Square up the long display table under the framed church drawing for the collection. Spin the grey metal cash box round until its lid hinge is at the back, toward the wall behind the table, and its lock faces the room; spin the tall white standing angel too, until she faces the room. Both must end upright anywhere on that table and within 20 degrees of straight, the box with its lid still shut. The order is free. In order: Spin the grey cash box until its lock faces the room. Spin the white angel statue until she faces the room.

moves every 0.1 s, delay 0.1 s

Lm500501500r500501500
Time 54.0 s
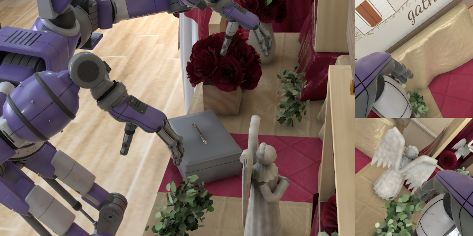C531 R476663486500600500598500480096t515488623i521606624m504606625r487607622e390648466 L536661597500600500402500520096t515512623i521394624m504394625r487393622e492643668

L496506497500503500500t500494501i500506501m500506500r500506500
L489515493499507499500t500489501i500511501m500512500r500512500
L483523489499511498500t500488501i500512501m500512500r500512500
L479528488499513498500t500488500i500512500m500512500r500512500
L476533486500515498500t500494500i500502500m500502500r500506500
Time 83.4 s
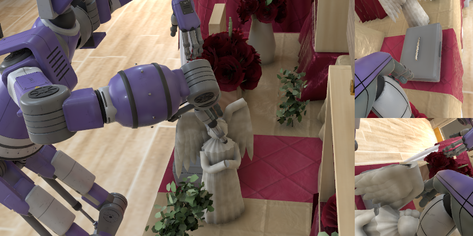C531 R511671518539591511473500596073t515506624i521601625m504588625r488588622e432629472 L492665626487596525459472586096t515512623i521395624m504394625r487394622e466637701

Rt500513500m500488500r500488500
Rt500511500m500502500r500502500
Rt500506499i500494501m500499499
Rt501519497i500486502m501494498r500503500
Rt502530493i499480503m501487498r500496500
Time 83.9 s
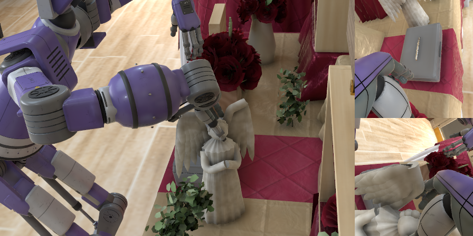C531 R511671518539591511473500596061t515514624i521595626m504585625r487586622e432629472 L492665626487596525459472586096t515512623i521395624m504394625r487394622e466637701

Rt503534492i499484502m501486498
Rt503535490i500489500m500484497r500495499
R500499500t503537489i500495499r500495499
R500498500i500497499
R500495501t503536490i500497500m500484497
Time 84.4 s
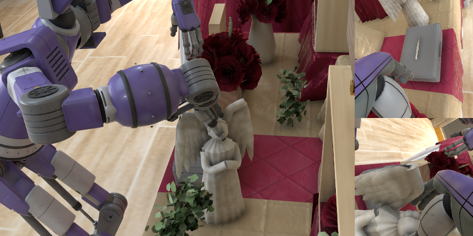C531 R511671517539591510473501596054t515516624i521585626m504584625r487585621e432628472 L492665626487596525459471586096t515512623i521395624m504394625r487394622e466637701

R500490501
R500486501
R500483501
R499483500t498532490i500493500m501481496r501494500
R499488500501500500500t496531490
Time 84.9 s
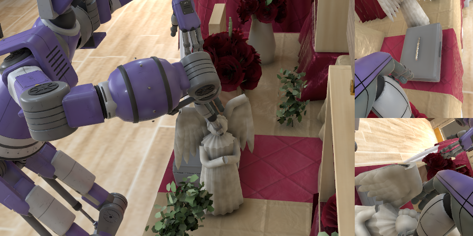C531 R512666518539591510473501596053t520518625i521587627m504585626r487585621e432626473 L492665626487596525459471586096t515512623i521395624m504394625r487394622e466637701

Re499503499
hold
Rt495532490
hold
R498497499501503500500
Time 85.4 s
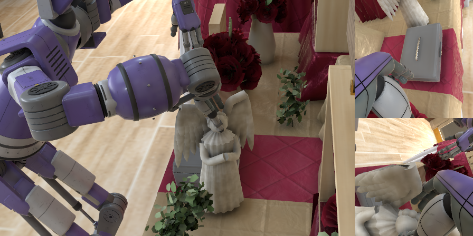C531 R512665518539591511473500596053t518518625i521587627m504585626r488585622e433627473 L492665626487596525459471586096t515512623i521395624m504394625r487394622e466637701

R496497498501507500500
R495496497501511500500t495531490
R494496496501515500500
R494496496500517500500
R494497496500517500500
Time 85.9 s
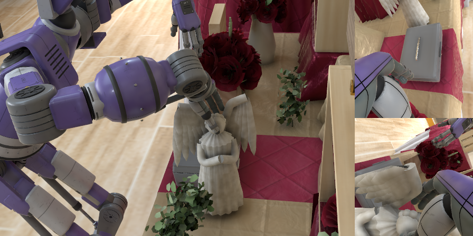C531 R509665516540592502495500600053t517518625i521586627m504585626r488585622e425627470 L492665626487596525459471586096t515512623i521395624m504394625r487394622e466637701

R495496497501518499500
R495496497501518500500
R495496498501518500500
R496497498500518500500
R497497498500519499500e490502497
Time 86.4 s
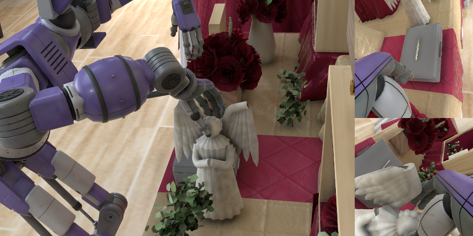C531 R507665513538592488530500595053t516518624i521586627m504585626r488585622e417626468 L492665626487596525459471586096t515512623i521395624m504394625r487394622e466637701

R497496499500519499500
R497497499501518500500t496532490i501495500r501494500
R499496500501518500500
R499496501500518499500
R499496501500518499500
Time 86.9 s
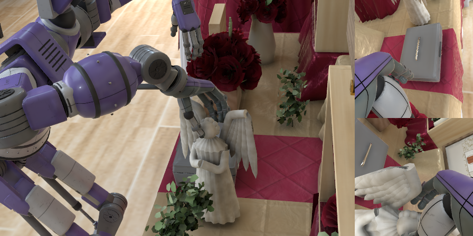C531 R506665512532592475561500579053t515518624i522586627m505586626r488586622e414626467 L493665626487596525459471586096t515512623i521395624m504394625r487394622e466637701

R500496501500518500500
R500497501500519500500
R501497502500519499500
R501497502501518499500
R502496502500518500500e512494505
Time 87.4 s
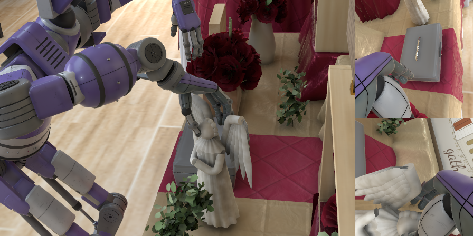C531 R507665512521592466585500553053t515518624i522586627m505586626r488586622e418622469 L493665626487596525459471586096t515512623i521395624m504394625r487394622e466637701

R502496502500518500500e515493507
R503497503500518499500
R504496503500518499500
R504497504500518500500
R504497504500518500500
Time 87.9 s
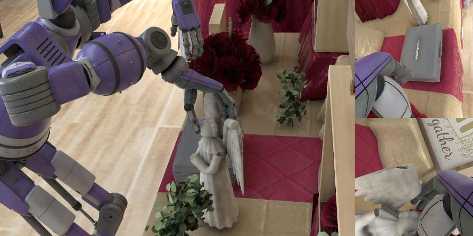C531 R508665513508592461598500521053t515518624i522586627m505586626r488586622e427616473 L492665626487596525459471586096t515512623i521395624m504394625r487394622e466637701

R505496503499518499500t498531491r500494500
R505496503499518499500
R505496504500517500500
R504497504500515500500
R504498504499513500500e516497512
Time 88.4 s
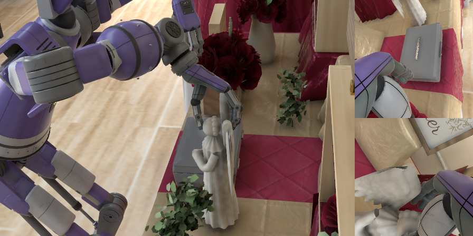C531 R511665514495592461599501488053t515518624i522586627m504586626r488586622e438611481 L493665626487596525459471586096t515512623i521395624m504394625r487394622e466637701

R504500503499511500500e515500511
R503503502500507499500e510500508
R501507502499503499500
R499509501
R499507501
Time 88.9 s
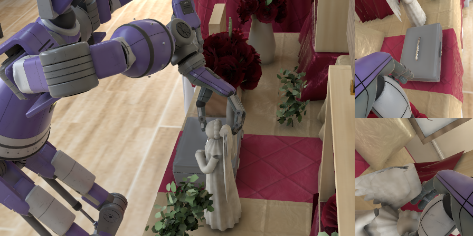C531 R512670515490591461597500477053t515518624i522586627m505586626r488586622e443612484 L493665626487596525459471586096t515512623i521395624m504394625r487394622e466637701

R500503501
R499502501t500531491i499495500m500480495
hold
hold
R499504500t501524494i500496500m501485497r500495500
Rt500508499i500499500m500495499r500498500
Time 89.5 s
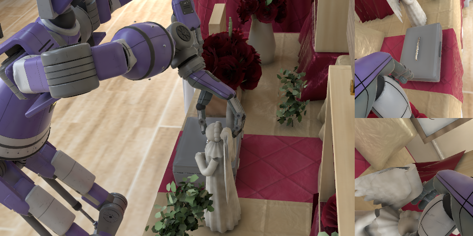C531 R512670515491591461597500477053t514518624i521586626m504586626r488587622e443612484 L492665626487596525459471586096t515512623i521395624m504394625r487394622e466637701

Rt500499500i500501500m500501500r500501500
Rt500499500i500501500
Rt501498500i500502500m500501500r500502500
Rt501498500i500502500m500502500r500502500
Rt501493500i500506500m500505500r500506500
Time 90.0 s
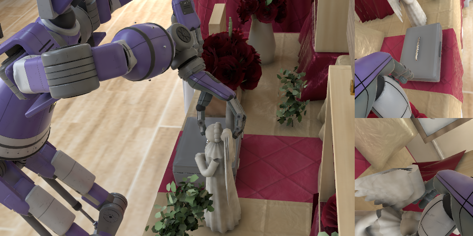C531 R512671515491591461597500477058t513516624i521589626m504589626r487590622e443612484 L492665626487596525459471586096t515512623i521395624m504394625r487394622e466637701

Rt501485500i500511500m501510500r500510500
Ri500511499m500507499
Rt501492500i500510498m500503499r500503499
Ri500507497m500498499r500499499
Rm500496500r500497500
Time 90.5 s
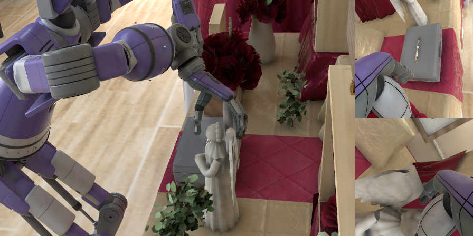C531 R512671515490591460597500477085t515501624i521604625m504597625r487599622e443612484 L492665626487596525459472586096t515512623i521395624m504394625r487394622e466637701

Ri500501500m500496500r500497500
Ri500495502r500496500
Ri500493502r500496500
Ri500493501
Ri500495500
